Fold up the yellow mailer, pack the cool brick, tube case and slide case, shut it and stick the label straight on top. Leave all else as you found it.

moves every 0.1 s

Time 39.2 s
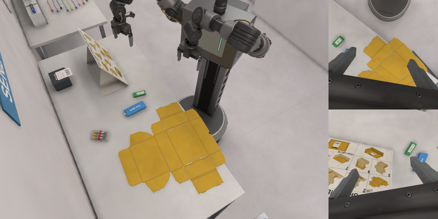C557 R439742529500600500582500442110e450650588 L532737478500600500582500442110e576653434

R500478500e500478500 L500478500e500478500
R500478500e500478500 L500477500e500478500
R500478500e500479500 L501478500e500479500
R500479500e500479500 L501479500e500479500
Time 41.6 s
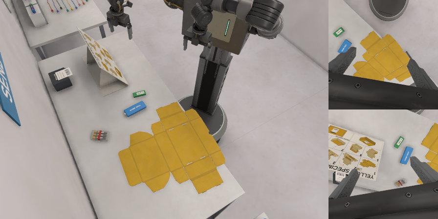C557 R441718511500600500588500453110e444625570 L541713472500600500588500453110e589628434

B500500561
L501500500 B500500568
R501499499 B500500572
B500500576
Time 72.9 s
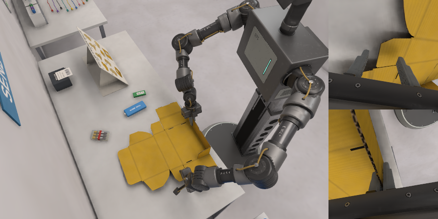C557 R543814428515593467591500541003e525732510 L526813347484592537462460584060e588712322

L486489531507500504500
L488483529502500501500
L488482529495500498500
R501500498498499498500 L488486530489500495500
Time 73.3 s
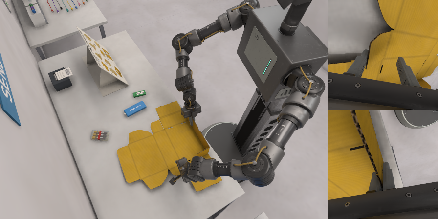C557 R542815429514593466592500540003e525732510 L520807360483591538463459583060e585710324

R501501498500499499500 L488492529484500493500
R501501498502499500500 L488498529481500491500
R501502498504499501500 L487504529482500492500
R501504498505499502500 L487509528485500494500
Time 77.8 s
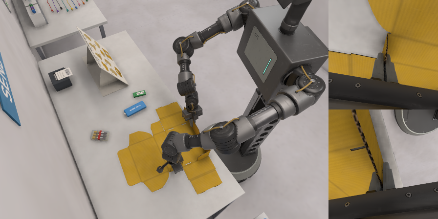C557 R543816427510596475591501541003e526731502 L516811361512599506459499591002e560709354

L507495501491500516500e528494452
L509493501490500522500
L510492502491500523500
L510492504491500523500
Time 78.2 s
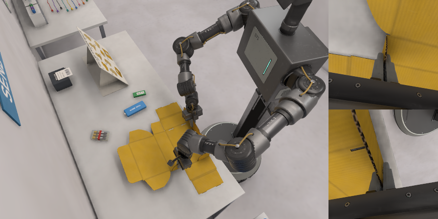C557 R543816427511596476591500542003e526731502 L520808361483598492459500591003e571707336

L511493506490501523500
L512495507490501522500
L513497507491501521500
L516499508494501515500
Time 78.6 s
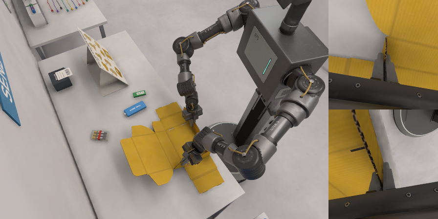C557 R543816428512596476591499542003e526731501 L523806363456587479458501591003e578710330

L519502510
L522506512502502498500
R497502498500503501500 L524509514503502494500e500502500
L523511514504502493500
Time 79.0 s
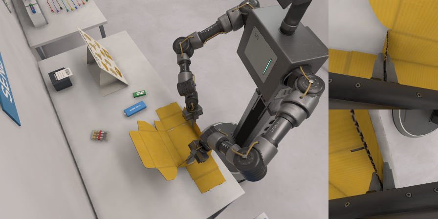C557 R544816428513596477590498543003e526730501 L532807366453585477457501590003e580713329

L522515514504503491500
L519518512505503491505
L515520509504502492500
L509520506503502494500
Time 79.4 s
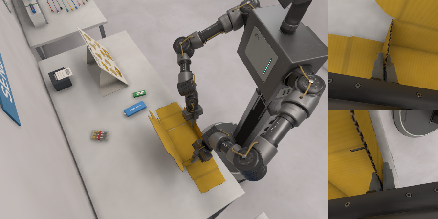C557 R544816428512596477590499543003e526731501 L538812369458589481458500591003e580715330

L504519505502502496505
R496502498 L502515502
L501511501501501497500
hold
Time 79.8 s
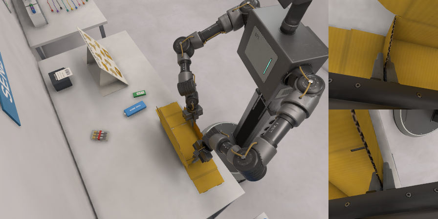C557 R544816428511596476591500542003e526731501 L539815371460590482459500591003e581718330

hold
hold
hold
hold
L499508500501500498508
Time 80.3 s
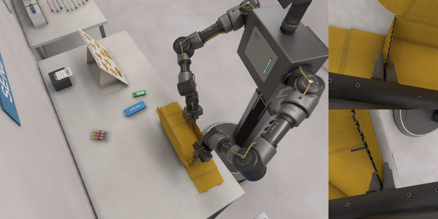C557 R544816428512596476591499542003e526731501 L539816371460590482459500591002e581718330

L498511500
L498514500
L498513499
L499510499
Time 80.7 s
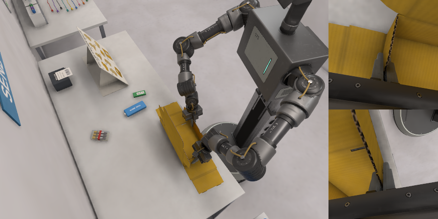C557 R543816428512596476591499542003e526731501 L539818371461590482459500591003e581719331

hold
hold
hold
R499501499500500500500
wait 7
R499501499500500500540 L499506499500501500490
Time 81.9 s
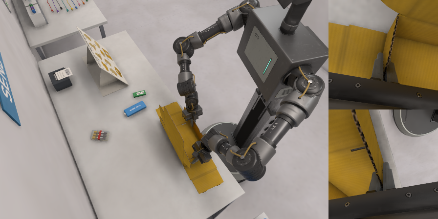C557 R543816428512596476591499542003e526731501 L539819371462591483459500591003e581719331

R499501499500500500540
R499501499500500500540
R499500499500500500528
hold
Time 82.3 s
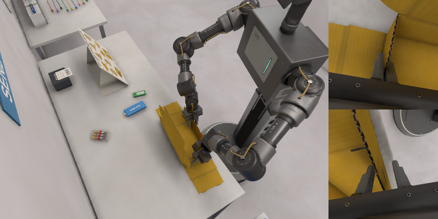C557 R543816428512596476591499542045e526731501 L539819371462591483459500591002e581719331

hold
hold
hold
R497500504499501499500
R487495519494501497500
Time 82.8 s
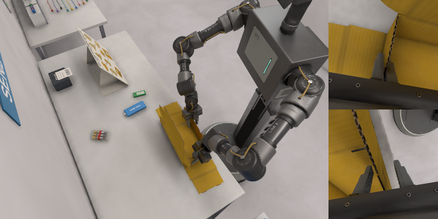C557 R543816428512596476591499541045e526731502 L539819371462591483459500591002e581719331

R478492534489501495500
R473493542488500495500
R474496541490500496500
R472497531492500497500
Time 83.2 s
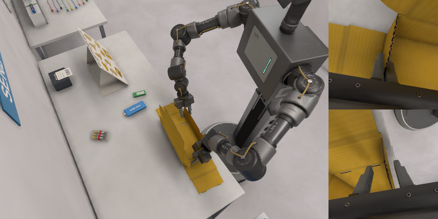C557 R533813443517591462591500541045e523730527 L539819371462591483459500591002e581719330

R470497517494500497500
R467498496497499498500
R467499478499498499500
R474499463500495500500
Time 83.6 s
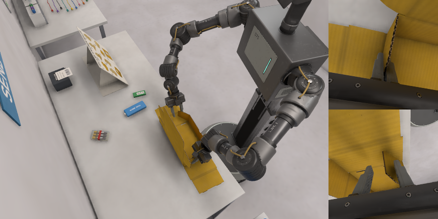C557 R520812442521588457590499543045e522728528 L539819371462591483458500591002e581719331

R484499456500493500500e496490445
R499500454500491501500
R511500456500490501500
R525501462501490500500
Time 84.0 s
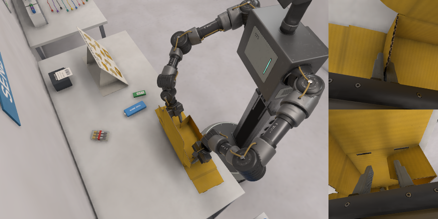C557 R521812424527588461583499555045e523725506 L539819371462591483459500591002e581719331

R533501469501491500500
R536501480500493500500
R528502490498492504460
R497502502494487517460
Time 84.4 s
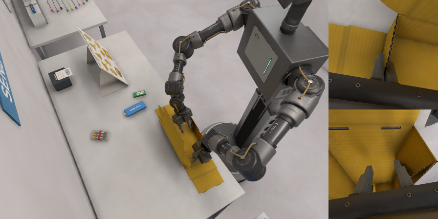C557 R533812417527589463576504565045e525727498 L539819371462591483459500591002e581719331

R467503510490480530460
R453501519489474537461e486484532
R456500524491471537500e487483534
R463499532496468535500e489483535
